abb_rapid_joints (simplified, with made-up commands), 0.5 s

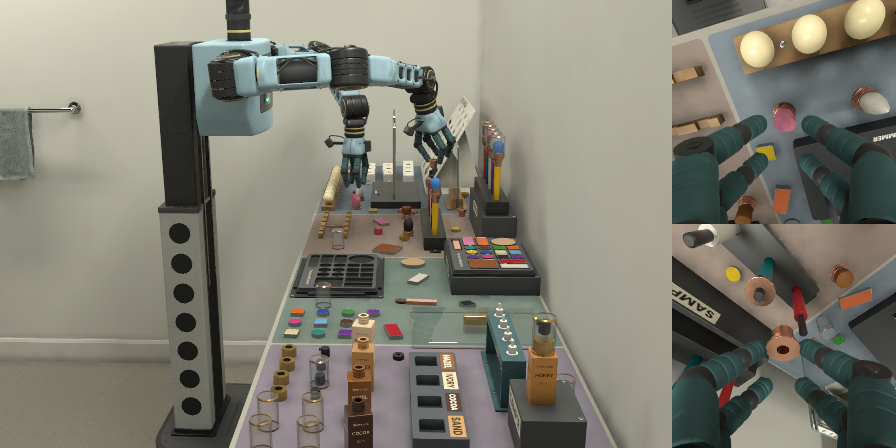R joints 95 7 -103 70 93 -61 -72, 570 63 1012, 24 24 -94, -71 70 -1, 24, tips 18 -21 131, 19 20 131, -19 17 130, -19 -18 131. L joints 92 65 -119 131 71 -69 -36, 338 223 904, 0 0 -100, 26 97 0, 27, tips 19 22 131, 19 -22 131, -19 -22 131, -19 22 131. Torso joints 764. Base. Camera 450 -2092 1424, -7 96 -27, 100 7 -2
T_ROB_R: MoveAbsJ [95.0,6.7,-103.4,69.6,92.7,-60.8,-71.8], v10, fine, tool0;
T_ROB_R: g_MoveTo 24.2;
T_ROB_R: Set_thumb [18.2,-20.7,130.9];
T_ROB_R: Set_index [18.6,19.6,131.0];
T_ROB_R: Set_middle [-18.6,17.2,130.3];
T_ROB_R: Set_ring [-18.6,-18.0,130.5];
T_ROB_L: MoveAbsJ [91.8,64.9,-119.1,130.9,71.3,-69.1,-35.7], v10, fine, tool0;
T_ROB_L: g_MoveTo 27.2;
T_ROB_L: Set_thumb [18.6,21.8,131.1];
T_ROB_L: Set_index [18.6,-21.6,131.2];
T_ROB_L: Set_middle [-18.6,-21.8,131.1];
T_ROB_L: Set_ring [-18.6,21.7,131.0];
Set_torso [764.0];
Set_base [0.0,0.0,0.0];

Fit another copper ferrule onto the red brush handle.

T_ROB_R: MoveAbsJ [94.9,2.6,-105.4,67.4,92.8,-59.0,-69.6], v50, fine, tool0;
T_ROB_R: g_MoveTo 20.5;
T_ROB_R: Set_thumb [18.2,-18.9,130.5];
T_ROB_R: Set_index [18.6,17.4,130.3];
T_ROB_R: Set_middle [-18.6,17.3,130.3];
T_ROB_R: Set_ring [-18.6,-18.1,130.5];
T_ROB_L: MoveAbsJ [91.9,64.9,-119.0,131.0,71.5,-69.2,-35.7], v10, fine, tool0;
T_ROB_L: g_MoveTo 27.5;
T_ROB_L: Set_thumb [18.6,21.6,131.5];
T_ROB_L: Set_index [18.6,-21.8,131.4];
T_ROB_L: Set_middle [-18.6,-22.2,131.2];
T_ROB_L: Set_ring [-18.6,22.1,131.0];
Set_torso [762.7];
Set_base [0.0,0.2,0.0];
